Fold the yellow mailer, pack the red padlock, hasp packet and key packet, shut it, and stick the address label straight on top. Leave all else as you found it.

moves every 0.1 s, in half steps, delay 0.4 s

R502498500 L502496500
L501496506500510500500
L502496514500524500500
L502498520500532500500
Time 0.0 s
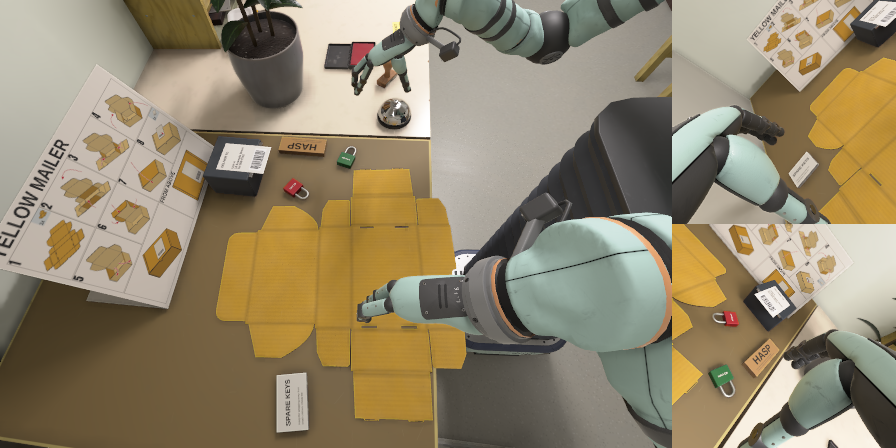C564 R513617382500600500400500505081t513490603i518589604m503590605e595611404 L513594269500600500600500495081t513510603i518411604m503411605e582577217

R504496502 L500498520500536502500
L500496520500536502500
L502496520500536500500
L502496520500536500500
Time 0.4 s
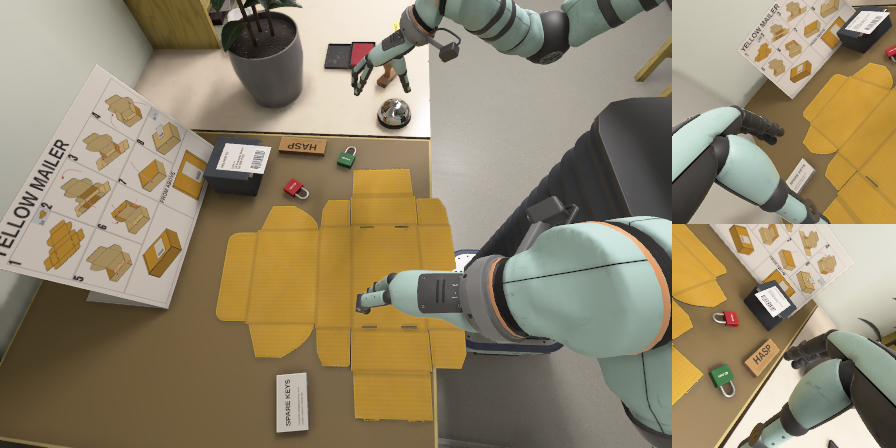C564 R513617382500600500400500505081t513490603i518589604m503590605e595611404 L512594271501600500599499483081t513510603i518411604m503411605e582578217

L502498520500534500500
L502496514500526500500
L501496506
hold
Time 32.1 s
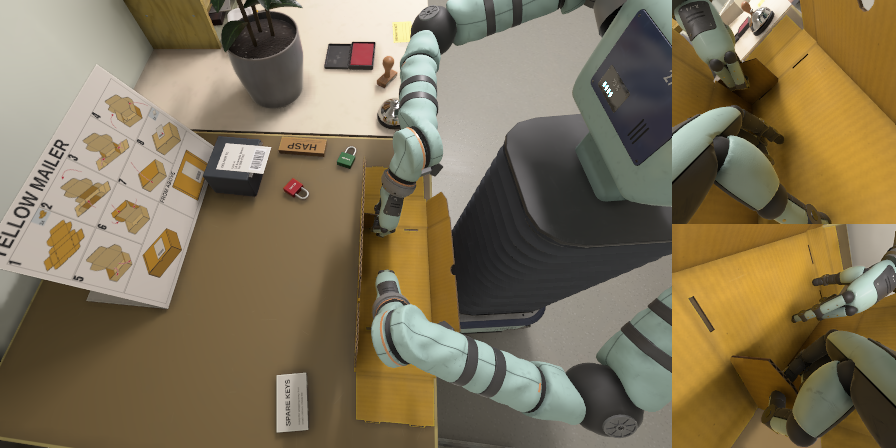C564 R507659328459588523489521403000t515527590i517539590m505538552e540610411 L512666291499600502515502401056t514509603i513418605m505464563e580634245

Li502509502
hold
Lt501497500i502508501
L500518498
L504494480496502499500
L507462457494504499500
L505446438495496505500t499501501i500504501
L503454425494482511500t499504501i499490498
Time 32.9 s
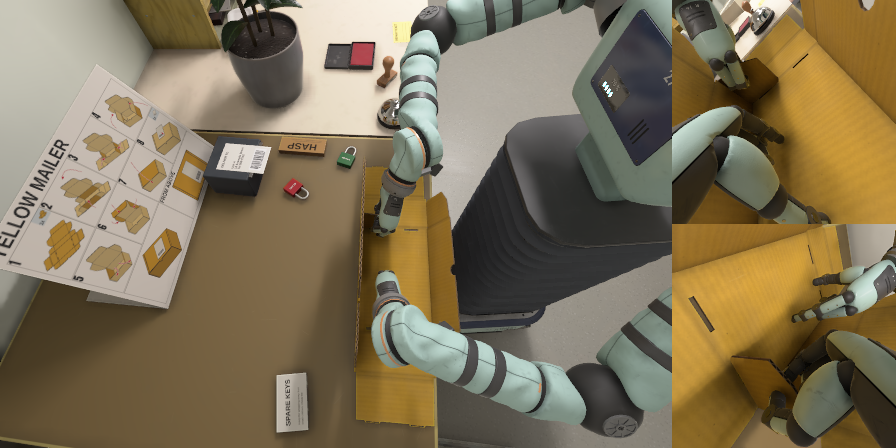C564 R507659328459588523489521403000t515527590i517539590m505538552e540610411 L512666290499600502516502401056t514509602i513418606m505464563e581634245

L502470421493474515500t499504501i499487498e546492467
L500480422492470517500t499502500e548502477
L499486424492468517500i499495499
L499488426492468517500
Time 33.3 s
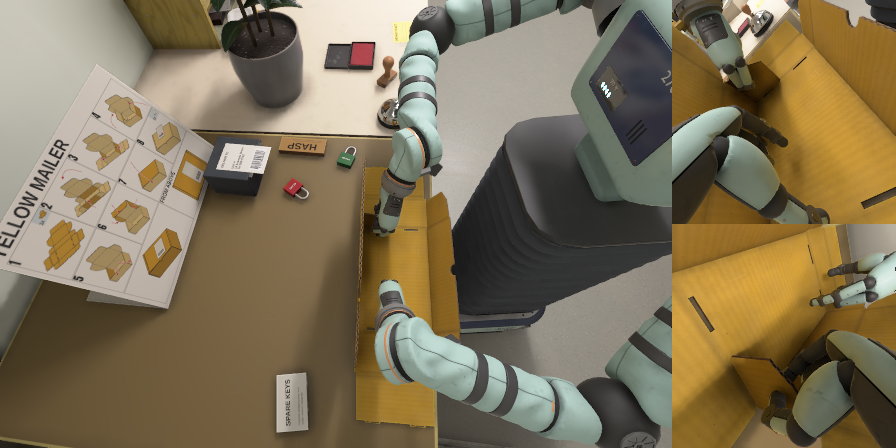C564 R507659328460589523490521403000t515527590i517539590m505538552e540610411 L513661284499600500515500401050t515506602i515425607m505464563e582630239

L499488426493468515500
L497488426491468514500
L486490432490470516500e524510501
L472494439493474515500e506514509
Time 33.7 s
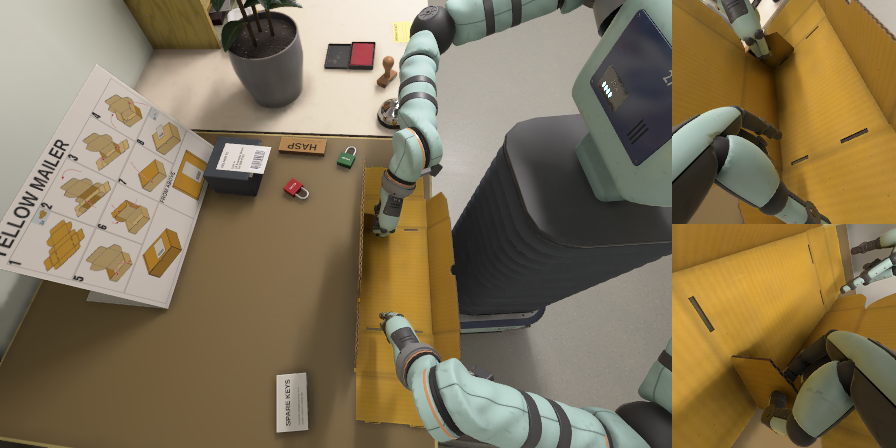C564 R507659328460588523489521403000t515527590i517539590m505538552e540609411 L513654265487599492537498407060t513511603i513412604m505464563e593629233

L447500462496482509500e470508516
L420506490e434502525
L437508526
L480508559
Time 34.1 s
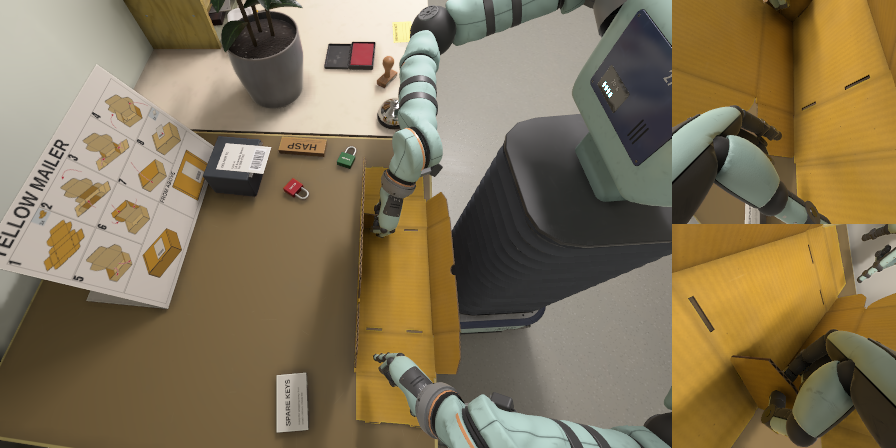C564 R507659328460588523489521403000t515527590i517539590m505538552e540609411 L512652250479596484556498417060t513511603i513412604m505464563e601630230

L523506558
L552504533
L563504523
L564502528500500500500i501497499e554514497
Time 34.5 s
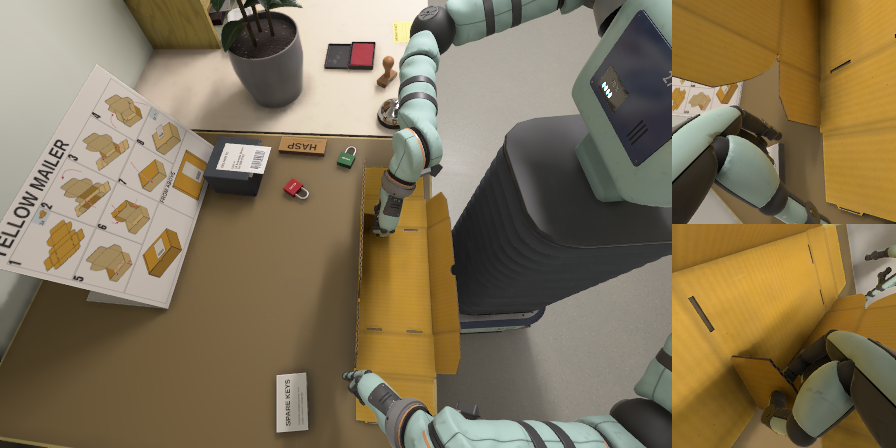C564 R507659328460589523490521403000t515527590i517539590m505538552e540610411 L498653245476595479565500424060t513511603i513412604m505464563e591631235

L553500540
L538500553i502497499
L518500561
L501498566i502497499
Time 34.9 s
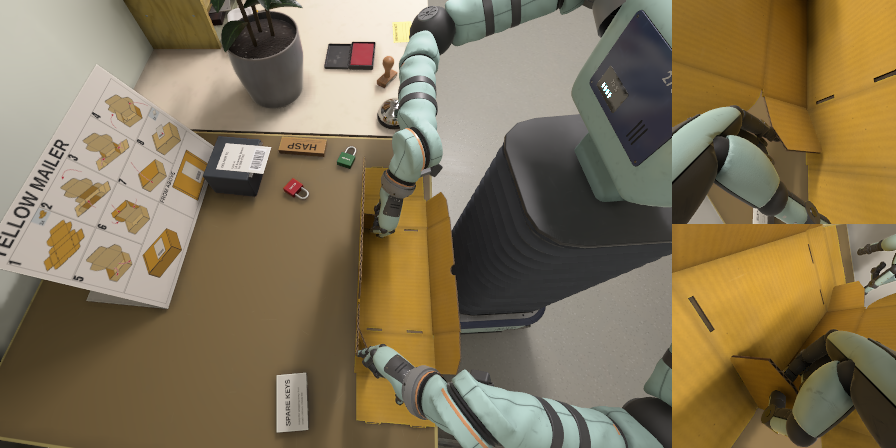C564 R507659328460588523489521403000t515527590i517539590m505538552e540610411 L507654254475594479565500424059t513511603i512413605m505464563e599634234

L481498563i502495498e462516525
L464498556e451514531
L466498538i500494498
L480496518
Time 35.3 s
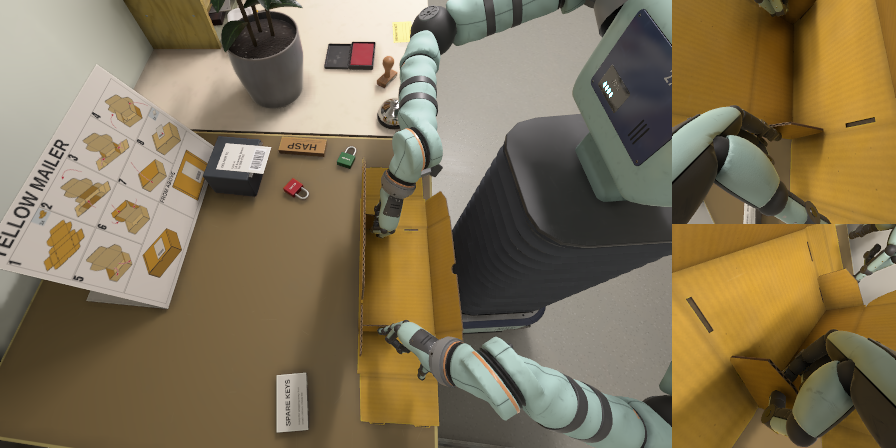C564 R507659328460588523490521403000t515528590i517539590m505538552e540609411 L516655264475594478565500424059t513511603i512414605m505464563e605637235

L499474506i500494498
L512442502i499495498
L529438496504506499500
L547454489508514500500i499501500
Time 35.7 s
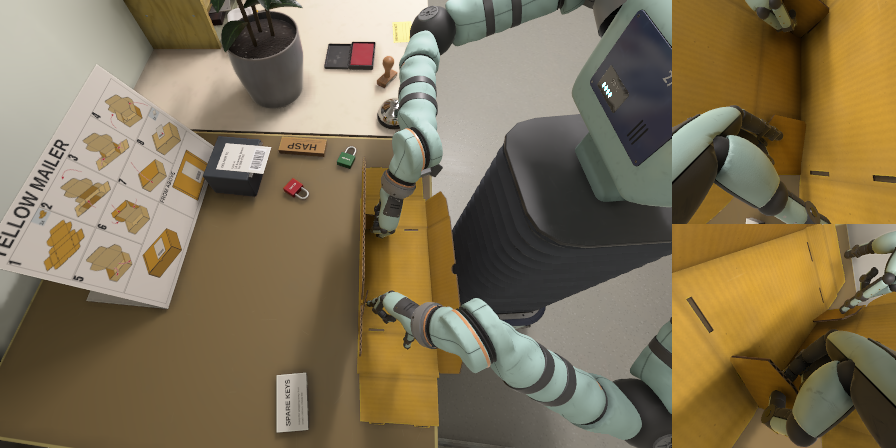C564 R507659327460589523490521403000t515528590i517539590m505538552e540609411 L510655276475594478565500424060t513511603i514413605m505464563e596639241

L561474484511522498500i500503501e551488470
L567488481513526497500i500503501e562496476
L570496480515526497500e567498481
L569498482515526497500
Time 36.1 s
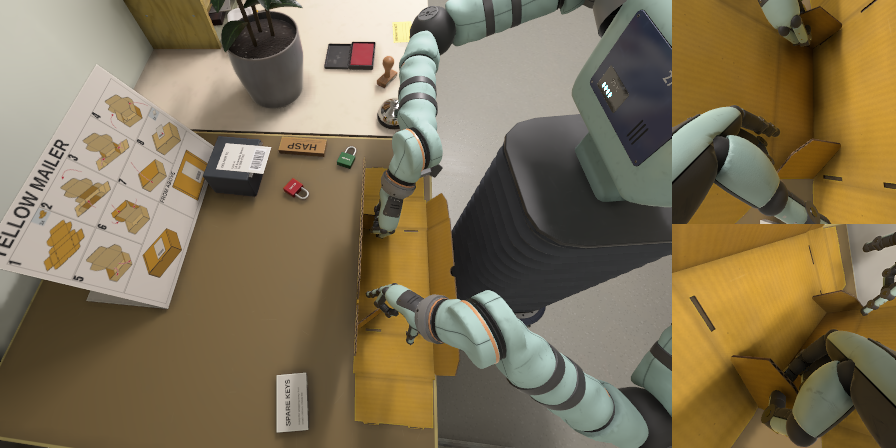C564 R507659327460589523490521403000t515528590i517540590m505538552e540609411 L512646276475595480564500423062t513511603i513407602m505464563e595634237

L567498481515528497500
L567498481513528497500
L548498487509518498500
L520498494504508499500
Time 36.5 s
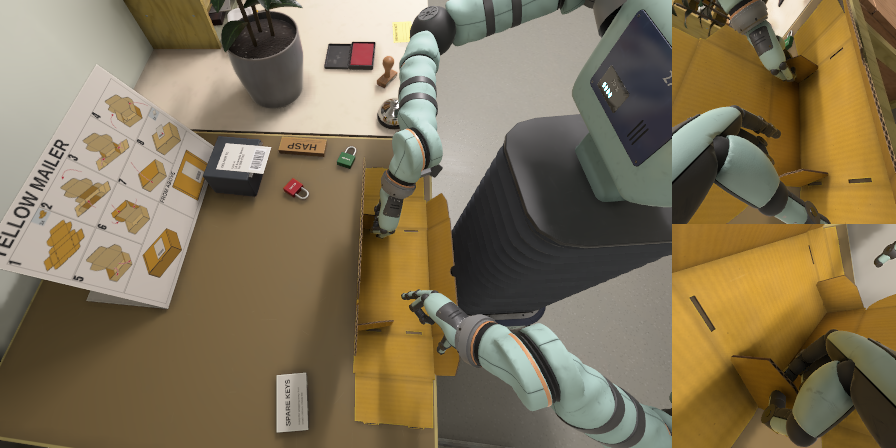C564 R507659327460588523489521403000t515528590i517540590m505538552e540610411 L526642273474596494549508413061t513511603i513410603m505464563e607633231

hold
hold
hold
hold
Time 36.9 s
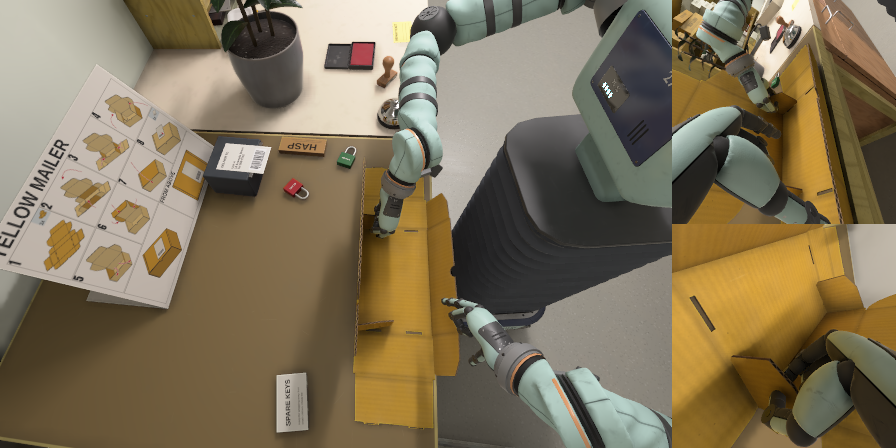C564 R507659327460588523489521403000t515528590i517540590m505538552e540610411 L539642269475596507533515407061t513511603i513410603m505464563e620631228

hold
L500500502
hold
L500500502
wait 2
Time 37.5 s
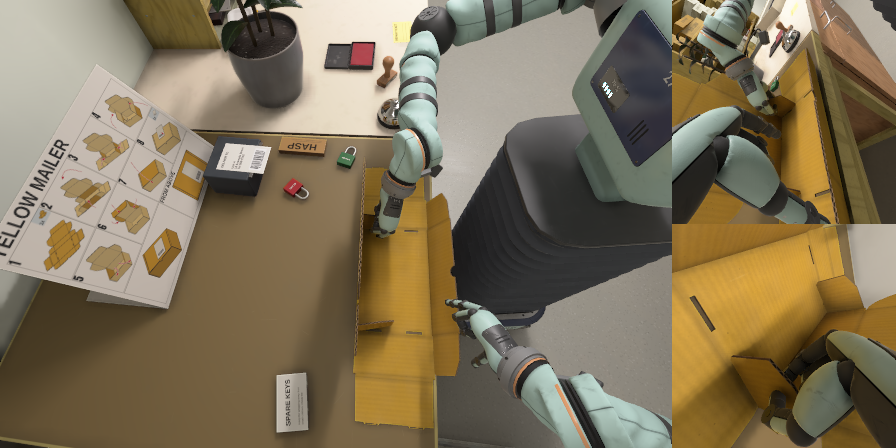C564 R507659327460588523489521403000t515528590i517540590m505538552e540610411 L540642269475597508532516407061t513511603i513410603m505464563e620631228

hold
hold
hold
hold
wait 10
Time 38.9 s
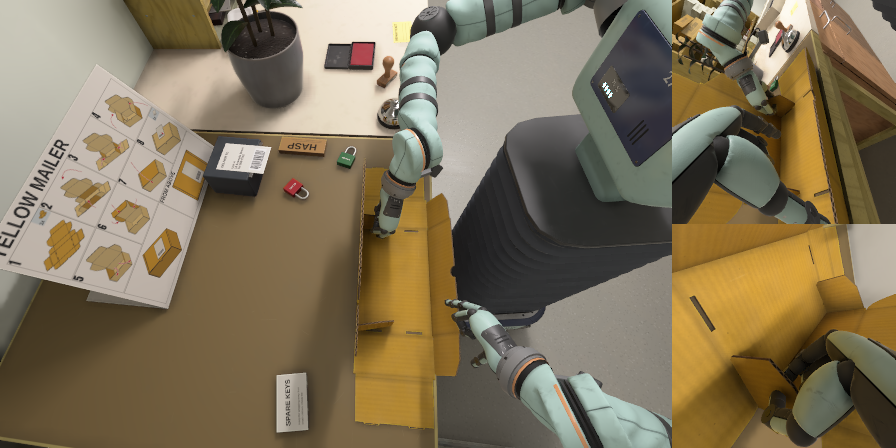C564 R507659327460588523490521403000t515528590i517540590m505538552e540610411 L540643269475597508532516407061t513511603i513410603m505464563e620631228

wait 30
L513510499501500513500e531530527
L524522495503500527500e560554553
L519536496501500527500e557556561
L502546498500500518500e533548556
L485550501500500510500e507536544
L477546503497502504500e488524528
L481526502494512501500e477506503
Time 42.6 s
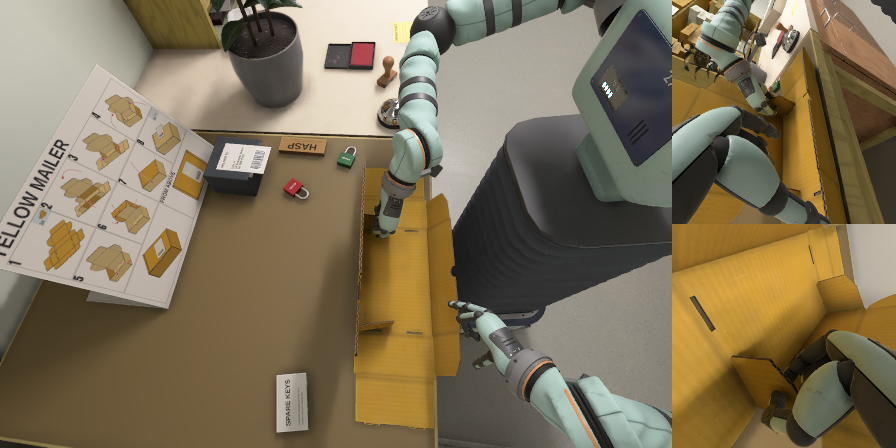C564 R507659327460589523490521403000t515528590i517540590m505538552e540609411 L542645268466593509530520407061t513511603i513410603m505464563e627637234

L491506502490524500500
L498496502488528500500
L498494502486528499500
L493492503485528501500
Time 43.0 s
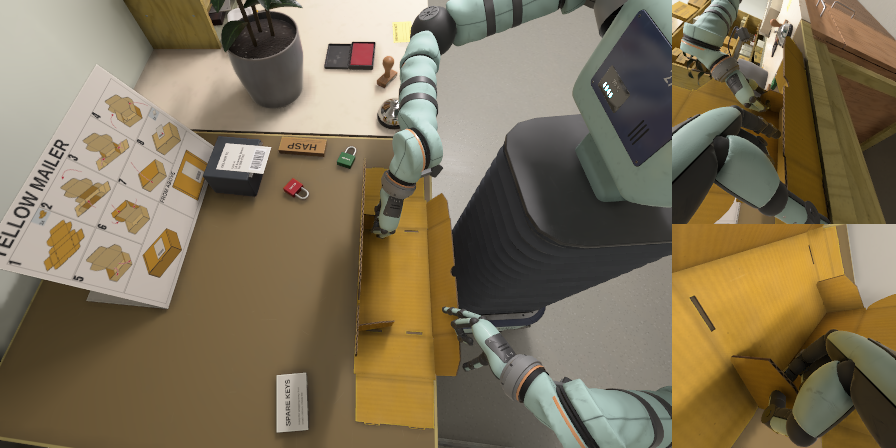C564 R507659327460588523490521403000t515528590i517540590m505538552e540610411 L541654268457590510528523407061t513511603i513410603m505464563e630645244

L489492504487528501500
L485490505488528500500
L482488507486528497500
L478488510487528493500e439472479
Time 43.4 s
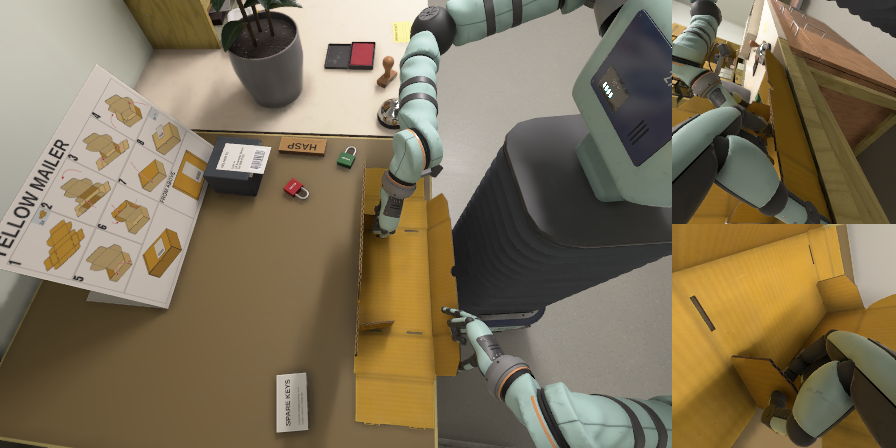C564 R507659327460588523490521403000t515528590i517540590m505538552e540610411 L539656268459591510509514401061t513511603i513410603m505464563e624641238

L475490513490526490500e433472486
L466492524494512480500t498500500e428474493
L458498536499494473500
L456502544502486472500t498499500
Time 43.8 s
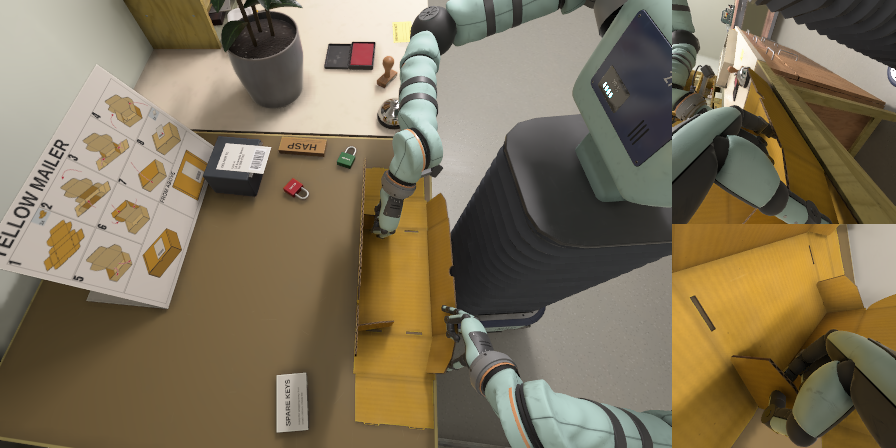C564 R507659327460588523490521403000t515528590i517540590m505538552e540610411 L536655269461592509487505401061t514511603i513411603m505464563e615636233

L463506552501484474500
L476508556501482478500t500497501
L490506559502482482500t501497501
L510506559501484484500t502496501
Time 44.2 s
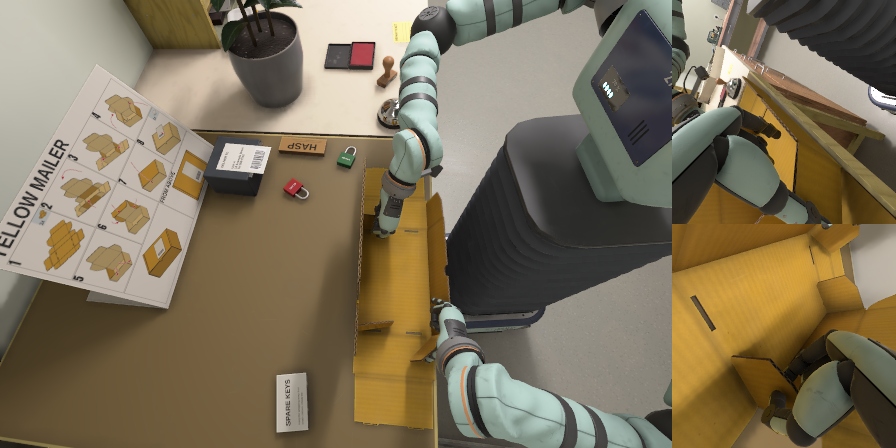C564 R507659327460588523490521403000t515528590i517540590m505538552e540609411 L529654274475596508479503402063t513513602i513411604m505464563e599631231

L526508554501486486500
L537512547502490490500
L543514538501492494500t501498500e527524508
L532510521
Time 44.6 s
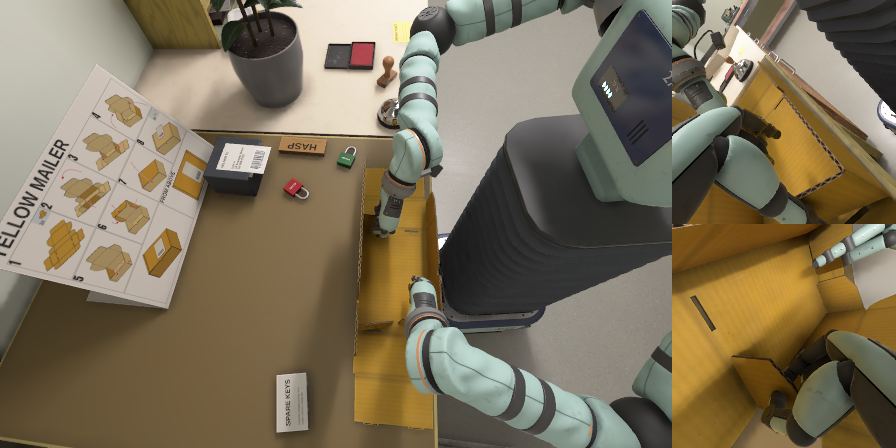C564 R507659327460589523490521403000t515528590i517540590m505538552e540609411 L524656283490599507491506401062t511512602i513411603m505464563e589630235

L513500507
L489468496502498498500
L474436488500496498500t501498500
L490418490t501498500
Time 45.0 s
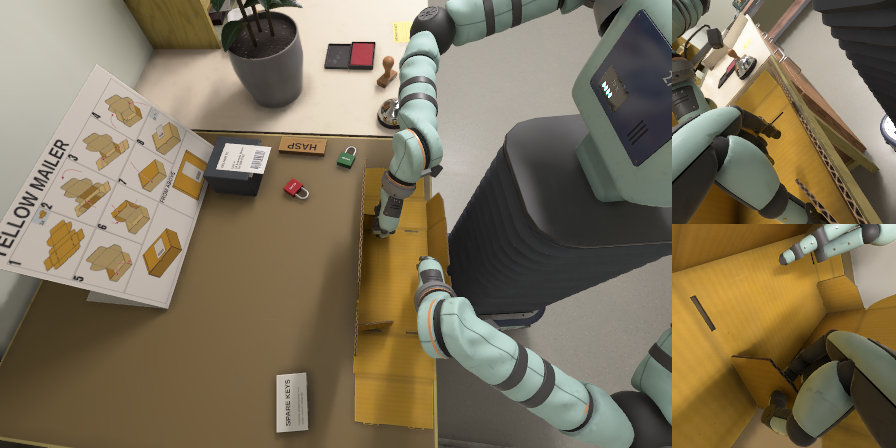C564 R507659327460588523490521403000t515528590i517540590m505538552e540610411 L532659295499600506501506400059t513509603i513411603m505464563e591633237

L512418490502498498500t500501500e492456472
L512444472512496490500t500503500e507470475
L500472453520494482500e514480480
L491492443523494476500e513488486
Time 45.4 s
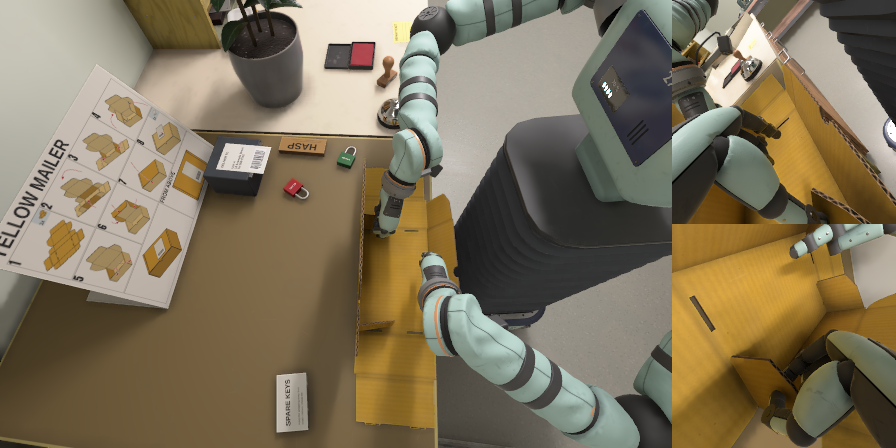C564 R507659327460588523490521403000t515528590i517540590m505538552e540610411 L530652294500600507503507400058t513508603i513411603m505464563e589630235

L489500443523494476500
L489504443523494476500
L489504443523492476500
L487502442523492476500
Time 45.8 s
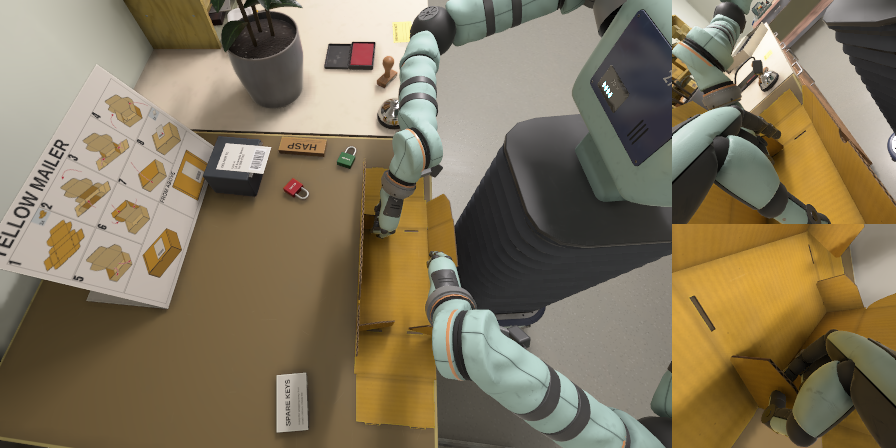C564 R507659327460588523490521403000t515528590i517540590m505538552e540610411 L532640288506599515507514401060t513510603i513411603m505464563e590622229

L489502447521494480500
L494502470513496488500
L500500492
hold
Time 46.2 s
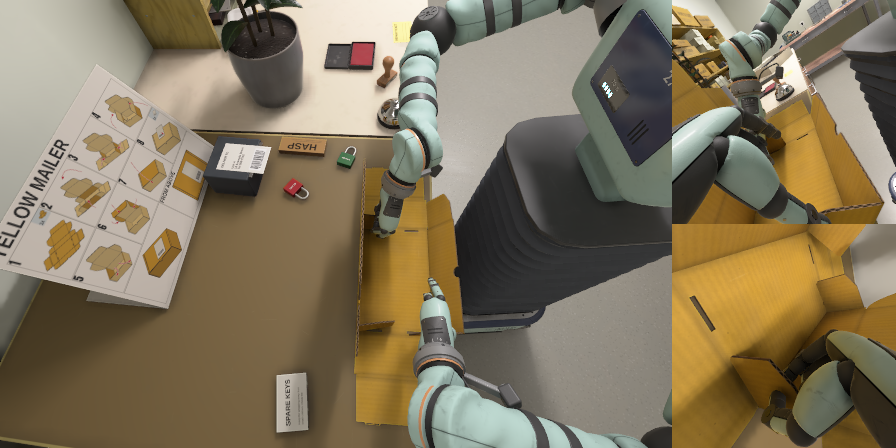C564 R507659327460588523490521403000t515528589i517540590m505538552e540609411 L530641276523591533516530406060t513510603i513411603m505464563e591620227

hold
hold
hold
hold
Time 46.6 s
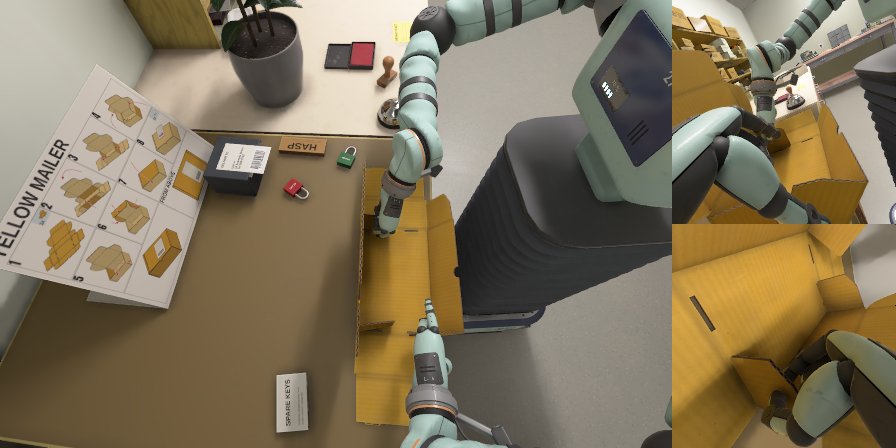C564 R507659327460588523490521403000t515528589i517540590m505538552e540609411 L529641269530585544523539411060t513510603i513411603m505464563e590618227

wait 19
Lt500500501i500502501
Lt507497502i501497499m500500503
Lt535473500i503489495m499495520
Lt549447487i506476485m498464542
Lt538428469i508472479m499419527
Lt501427460i504480484m501418503
Lt484450470i504490491m499448484
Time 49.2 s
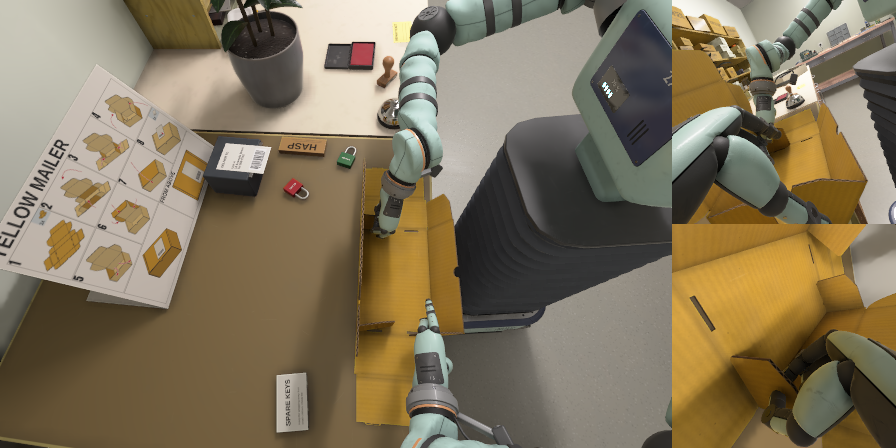C564 R507659327460588523490521403000t515528589i517540590m505538552e540609411 L529641269530585544523538410060t515510603i513410604m505464563e590618227

Li502496496
Lt494492494i501500499m499492492
L500500502t495496498i500500499m499494494
L504528503t497499500i500498497
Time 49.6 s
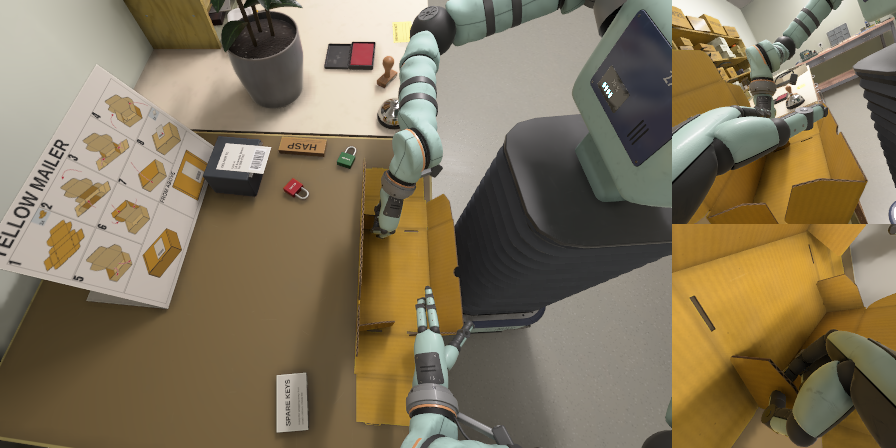C564 R507659327460588523490521403000t515528589i517540590m505538552e540609411 L529641269530585544523538410037t565438579i520385588m504393602e590618227

L507564504
L510578502500498500500
L510574502
L504556503
